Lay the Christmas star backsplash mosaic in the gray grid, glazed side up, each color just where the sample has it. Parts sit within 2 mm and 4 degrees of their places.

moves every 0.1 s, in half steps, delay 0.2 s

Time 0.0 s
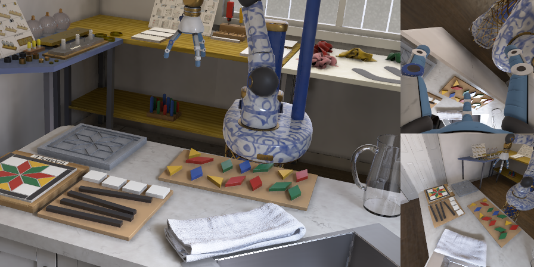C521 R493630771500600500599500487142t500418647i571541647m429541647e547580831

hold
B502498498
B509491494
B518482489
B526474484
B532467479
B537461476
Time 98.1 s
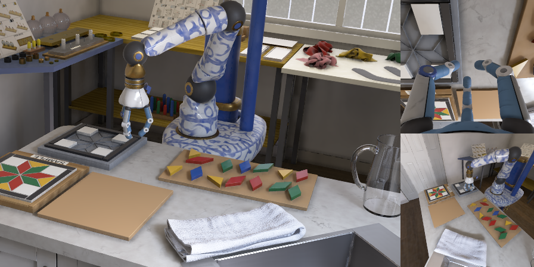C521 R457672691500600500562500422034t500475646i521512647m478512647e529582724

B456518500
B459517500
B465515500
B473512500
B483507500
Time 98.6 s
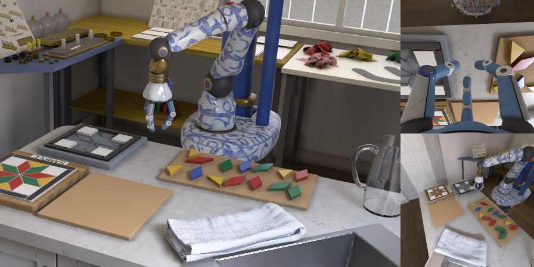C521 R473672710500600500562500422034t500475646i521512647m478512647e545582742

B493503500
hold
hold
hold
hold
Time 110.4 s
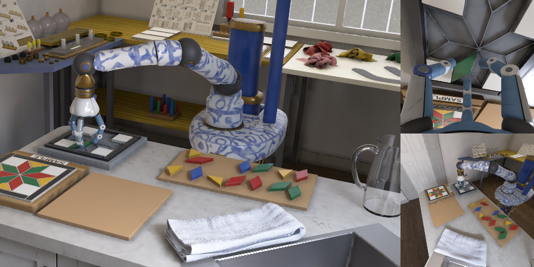C521 R414682697499600499580501440051t500466647i529517647m471517647e492613722

R580464491e575456495
R596478491e589454499
R604488489502502499500e595458502
R607492489502502499500e592462508
R607496489502502499500e588466513
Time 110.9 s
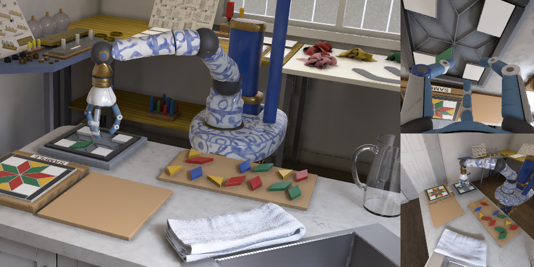C521 R433674695499600499580500440055t500465647i531518647m470518647e513601722

R607498489502502499500e585472519
R607500489502502499500e583476523
R607500489e579478527
R604500489502502499500e575480528
R607500489e573484532
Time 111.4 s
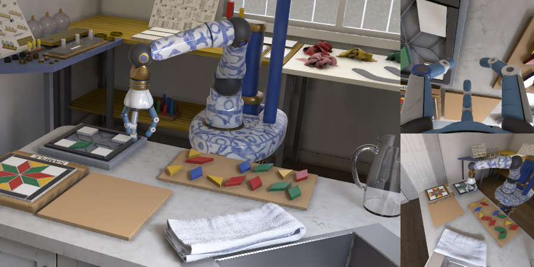C521 R462674691499600499579500438055t500465647i531518647m469518647e537593727

R604500489502502499500e569488533
R606500490e566492536
R607500489e564494537
R606500488502502499500e560498538
R604500489e556500536
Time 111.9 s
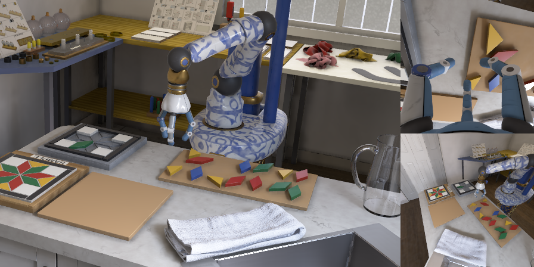C521 R492674688499600499578500437055t500465647i531518647m469518647e557590737

R603500490e553502536
R604500489499502498500e551506535
R606500488e549510535
R607502489502502499500e544512533
R607502489e542514530
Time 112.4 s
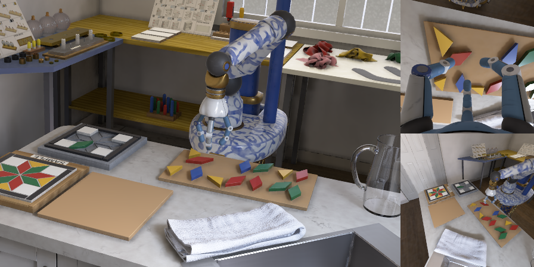C521 R521674684499600499576500435055t500465647i531518647m469518647e572591747

R604506489500502497500e541516526
R603512490e541518523
R596520491e536522517
R584528490e532524512
R553536494
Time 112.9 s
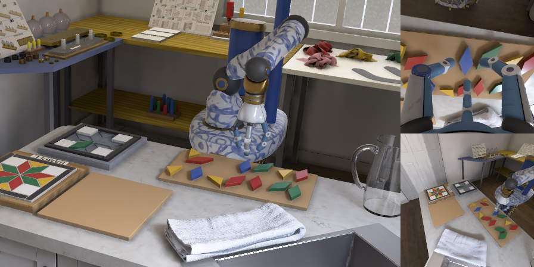C521 R550676681499600499575500434055t500465647i531518647m469518647e584596754

R520536499
R503522500
hold
hold
hold
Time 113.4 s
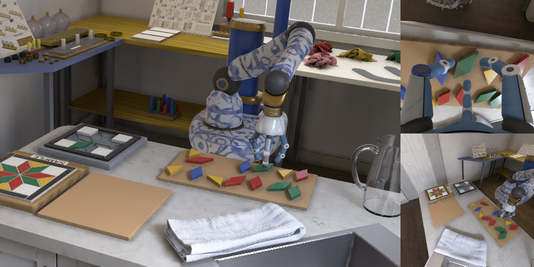C521 R560684680500600499575500434055t500465647i531518647m469518647e587600754

R499508498500502500500
R499516498
R499518498
R500516500498502501500
R500510500
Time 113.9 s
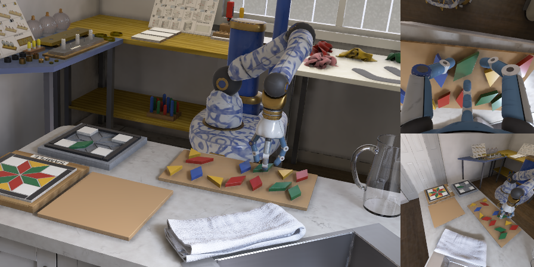C521 R559687679500600499575500433055t500465647i531518647m469518647e587601753

R500504500500500500500
hold
Rt500504500i497498500m503498500
Rt500506500i495497500m505497500
Rt500506500
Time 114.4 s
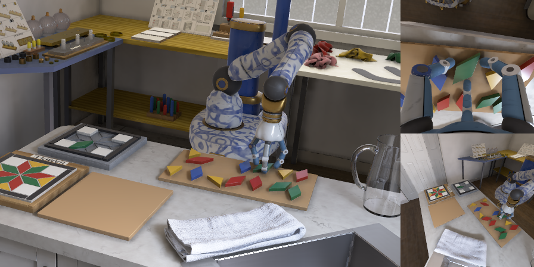C521 R559688679500600499574500433052t500467647i530517647m471517647e588601753

Rt500506500i495497500m505497500
Rt500506500i495497500m505497500
Rt500501500i495497500m502499500
Rt500503498i496498498m504497498
Rt500506497i493496496m508495496
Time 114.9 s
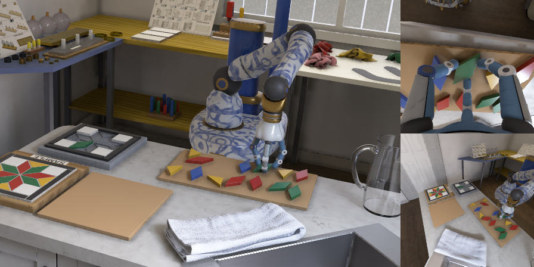C521 R559688679500600499574500433041t500472648i525514648m475515648e588601753

Ri494496497
hold
Rm506495498
Ri494498498
hold
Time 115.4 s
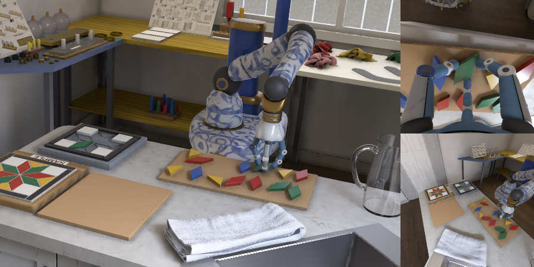C521 R559688679500600499574500433039t500472646i524513646m476515646e588601753

R500496500
R500480500
R496462501e495490510
R470450505500504500500e487482509
R442446513500510500500e477474504
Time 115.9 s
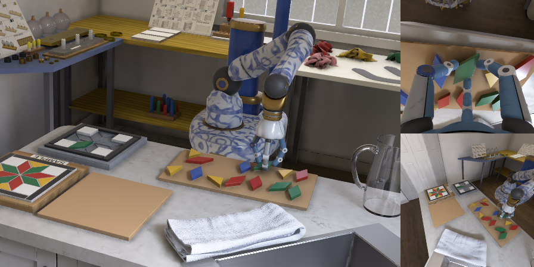C521 R558682680500600499574500433039t500473646i523514646m476514647e587600754

R418458518500520500500e473476497
R402476522500528500500e473482487
R394488521500532500500e472488477
R392492522501534502500i495497498m506494497e472492471
R393496524501534502500e468496467
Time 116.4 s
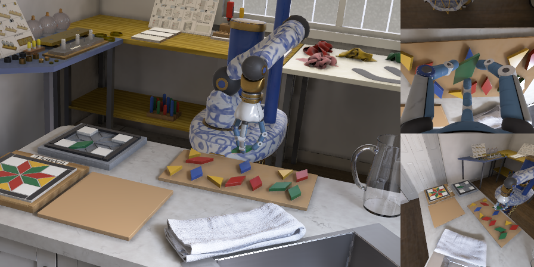C521 R536674684500600499559499419039t500473646i523514646m476514647e580594752

R395498522501534502500e466498464
R394500521501534502500e463500458
R394500521501534502500e459502456
R395500522498534501500e453504456
R392498522498534501500e449506454
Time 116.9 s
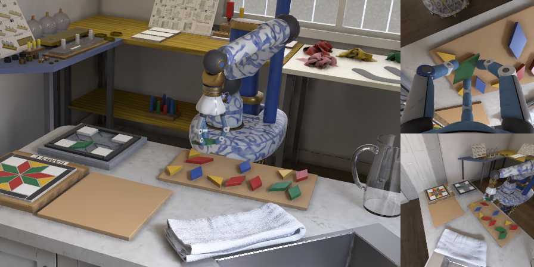C521 R507674691500600500530500405039t500473646i523514646m476514646e569593741

R392498522501534502500e442508452
R395500522501532502500e438510453
R395500522500532503500e435512456
R395498522500534503500e429514458
R395498522500534500500e423518461
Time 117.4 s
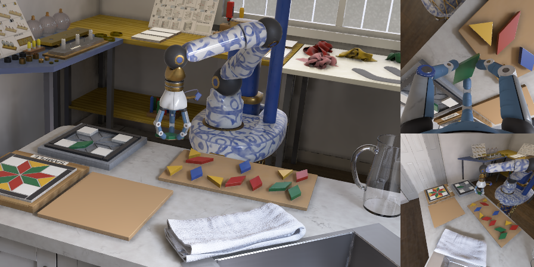C521 R478674698500600500499500400039t500473646i523514646m476514646e552595729

R395500522498532501500e419520465
R395500522498532501500i496497499e418524470
R395498522500534503500e414526474
R394500521500534503500e411528480
R395502522498534501500e406530486
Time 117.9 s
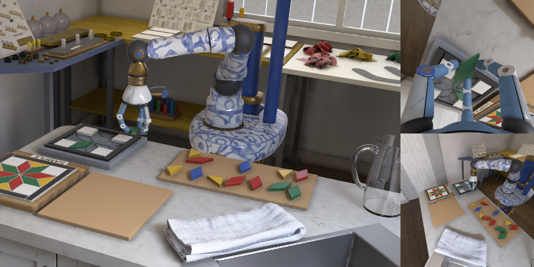C521 R448674705500600500467500406039t500473646i524514646m476514646e528602719

R395504522498532501500e404534493
R395508522498530501500e403536502
R401516520498524501500e406538508
R412522518500516503500
R443530510500508503500
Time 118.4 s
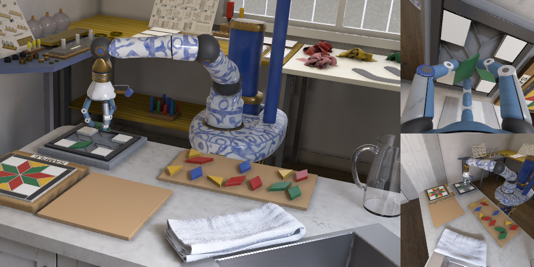C521 R420676711500600500441500419039t500473646i524514646m476514646e501611719

R474534504
R494522500498500501500
hold
hold
hold
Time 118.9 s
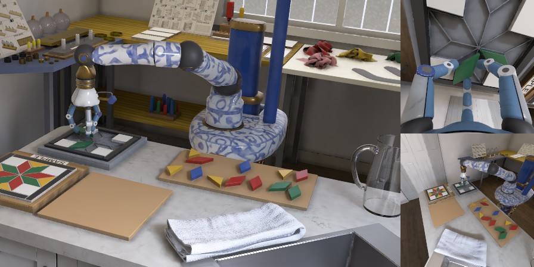C521 R412682713499600500438500421039t500473646i524514646m476514646e493616720

R502506499
R500512500501498502500
R501514502
R503512500
R502506499
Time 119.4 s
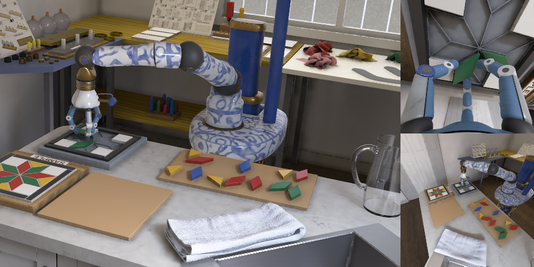C521 R412684713498600500439499421039t500473646i524514646m476514646e494617719

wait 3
Rt500503499i498498499m503497499
Rt500501500i499500500m501500500
Rt500499500i501501500m499500500
Rt500498500i502501500m498501500
Rt500498500i502501500m498501500
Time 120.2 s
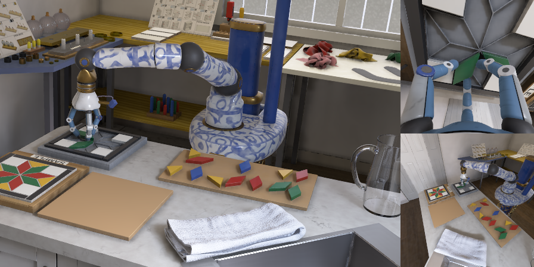C521 R412685713498600501439499421041t500472647i524514647m475515647e494617719

Rt500497500i503501500m497501500
Rt500497500i503502500
Rm498501500
hold
hold
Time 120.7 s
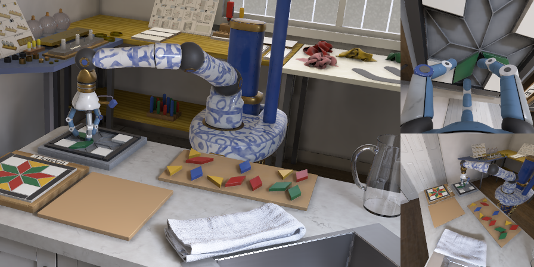C521 R412685713498600501439499421050t500467647i528516647m471516647e494617719

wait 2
R500484500
R504466499t500498500i502501500m498501500
R531456489499496498500e527480498
R557456477499492498500m499501500
R580466467500486500500
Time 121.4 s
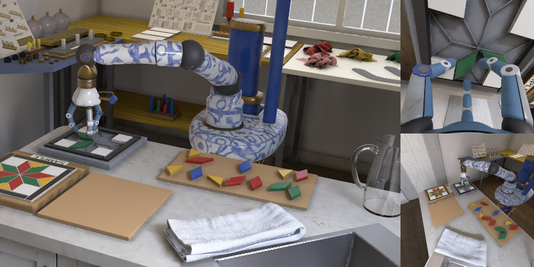C521 R416678711499600500441499420053t500466647i530517647m470517647e497614719

R593478464500480500500e589468489
R598490463500474500500e591474492
R598496460502472499500e587476499
R596496461502472499500e583480504
R599498462502472499500e582482509
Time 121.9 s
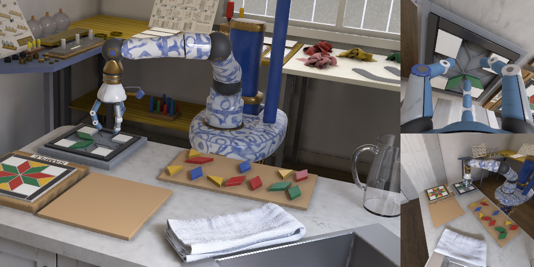C521 R442674701498600499459499409054t500465647i530517647m470517647e520605717

R599500462502472499500e578482514
R598500460502472499500e573484516
R596498461502472499500e570488519
R598498463502472499500e567490522
R599500462500474497500e562492523
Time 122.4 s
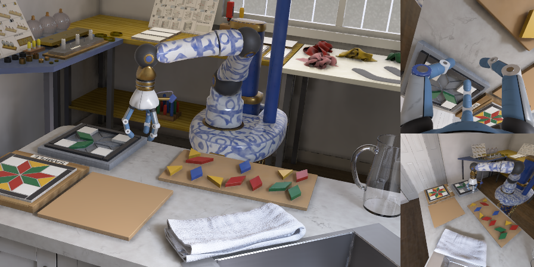C521 R469674690498600500485500401054t500465647i530517647m470517647e542601721

R598500460499474498500e558494524
R596500461499472498500e554496525
R598500463500472497500e549498523
R599500462502472499500e547500523
R598500460500472500500e541502523
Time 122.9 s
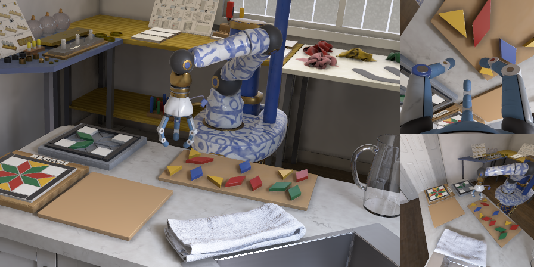C521 R496674678499600500511500401054t500465647i530517647m470517647e559600728

R596500461499472498500e537504521
R596500461500472497500e534506518
R598500463502472499500e532508515
R599500462500472500500e529508512
R599500462499472498500e526510509
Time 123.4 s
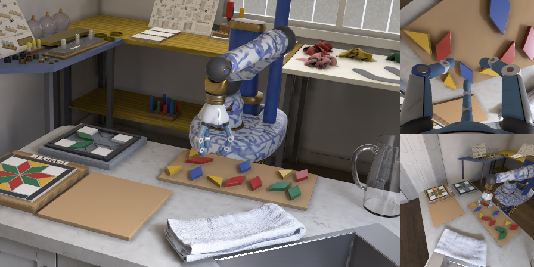C521 R523674667499600500538500407054t500465647i530517647m470518647e569601733

R598500460499472498500e522514504
R596502461499472498500e518518500
R596502461499472498500e517520496
R596506461499474498500e515524490
R596514461499476498500e512528487
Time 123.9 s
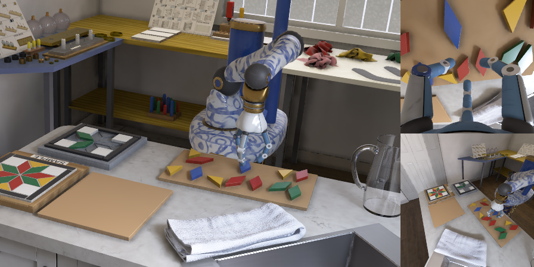C521 R547674657499600499559500419054t500465647i530517647m470518647e576606734

R589524465499482498500e511534482
R574532470499488498500e510536481
R544538480e508528485
R515538493e508518493
R500522500
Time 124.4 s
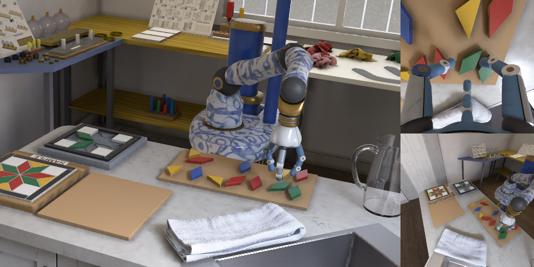C521 R569681648499600499570500429054t500465647i530517647m470518647e579615729

R498506501
hold
hold
R499506498502500499500
R500512497
R502516499
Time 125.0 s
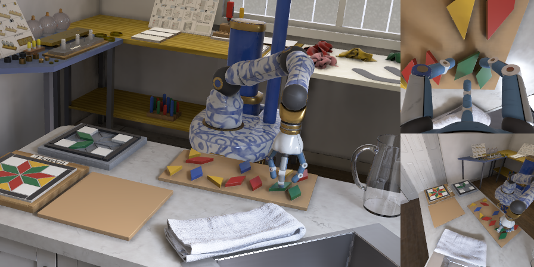C521 R569684648500600499570499429054t500465647i530517647m470518647e580616729

R503514500
hold
hold
Rt500503500i497499500m503498500
Rt500505500i496497500m505497500
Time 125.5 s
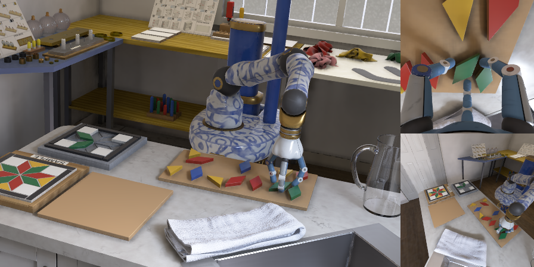C521 R569687648500600499570500429054t500465647i530517647m470518647e580617728

Rt500505500i496497500
Rt500505500i496497500m505497500
Rt500505500i495498500m505497500
Rt500505500i495498500m505497500
Rt500502499i499499499m502499499
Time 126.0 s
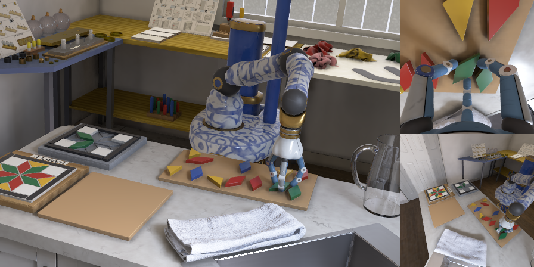C521 R569687648500600499570500429042t500471647i526514647m475515647e580617728

Rt500505498i495497498m506496497
Rt500506497i493496497m508495496
hold
Rt500506498
Rm506494498
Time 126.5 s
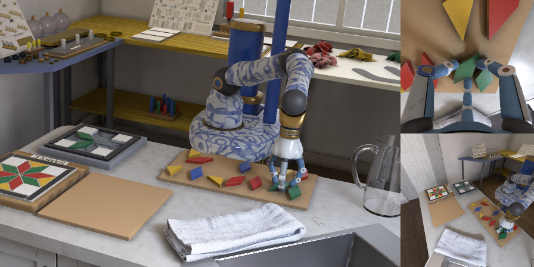C521 R569687648500600499570500429039t500473646i524514646m477515646e580617728

hold
R499496498
R499482498
R497466503
R478452511
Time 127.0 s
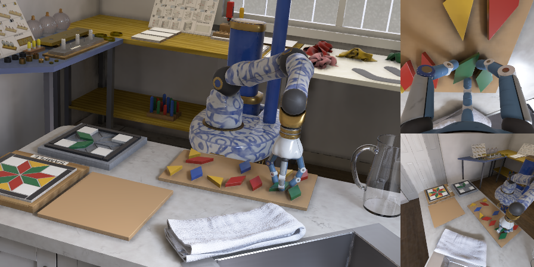C521 R569686647500600499570500429039t500472646i523514646m476514647e579617728

R453446522500498500500e492464518
R431458533e491460523
R416474541500498500500e487458522
R408484543500498500500e483460520
R406490544501496502500e482466516
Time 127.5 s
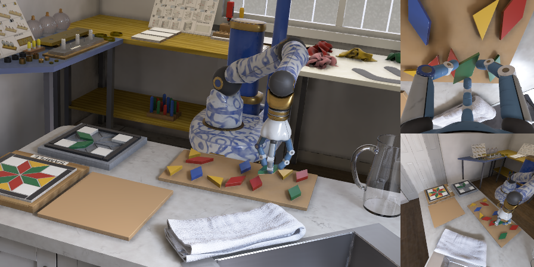C521 R552675656501600499571499430039t500472646i523514646m476514647e577607733

R406496544e478470511
R405498546501498502500e475472508
R405498543501498502500i495497498m506493497e473474505
R406498544501498502500e470476502
R406500544501498502500e469478501
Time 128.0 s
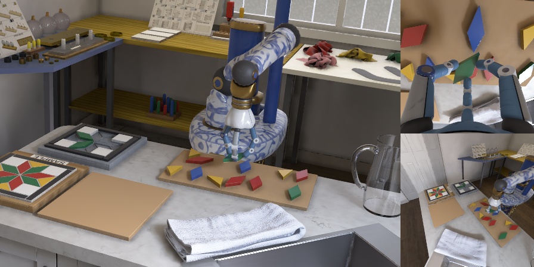C521 R529674667501600499573499431039t500472646i523514646m476514647e570598737

R405500546501496502500e466482498
R408498543e464484495
R408498543501498502500e461484494
R408498543500498503500e458486491
R408500543498498501500e455488491
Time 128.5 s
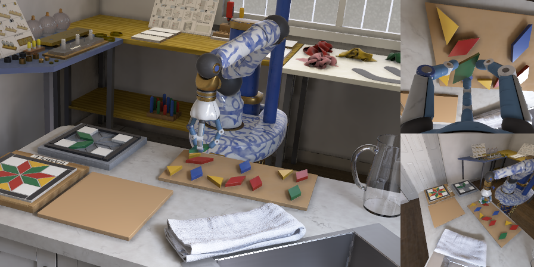C521 R504674680500600500575500433039t500472647i523513646m476513647e559592736

R406500544500496500500e451490490
R406500544i496497499e448494486
R408498543501498502500e448496486
R408498543e446498486
R406498544501498502500e443500486
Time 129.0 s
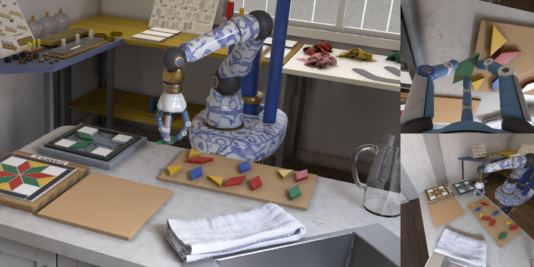C521 R478674693500600500576499435039t500472647i523513646m476513647e545590733

R408500543500496503500e440504486
R408500543e439506487
R407502546500498500500e433510487
R408504543500498500500e431514488
R408508543e430518489
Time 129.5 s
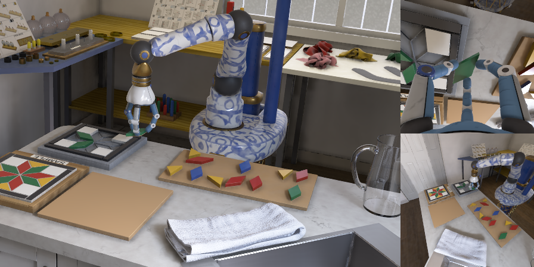C521 R452674705500600500578500437039t500472647i523513646m476513647e527591729

R414514541500498503500e431520491
R425522536e438522493
R452530524
R479532510
R496520501i497496498
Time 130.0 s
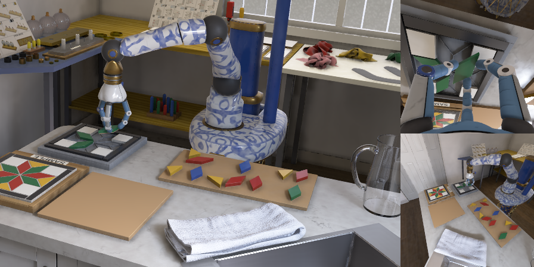C521 R431679716500600500579500438039t500472647i523513646m476513647e510597727

hold
hold
hold
R503504500
R503508500500498500500
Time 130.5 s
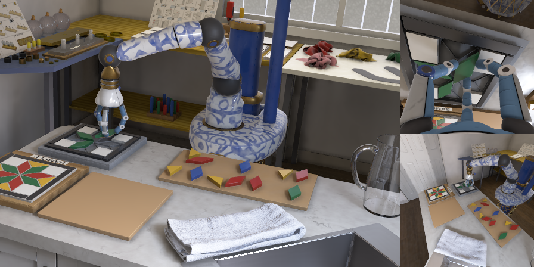C521 R431682716499600500579501438039t500472647i524513646m476513647e509597726

R502510499
R500510500
Ri497498499
hold
hold
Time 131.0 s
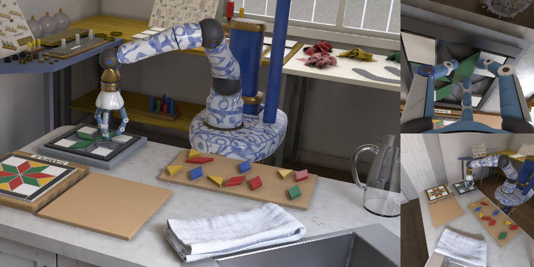C521 R431684716499600500579501439039t500472647i524513646m476513647e509598726

Rt500503499i498499500m503497499
Rt500499500i500499500m501500500
Ri501500500m499500500
Rt500499500i502501500m498501500
Rt500498500m497501500
Rt500497500i503502500m497501500
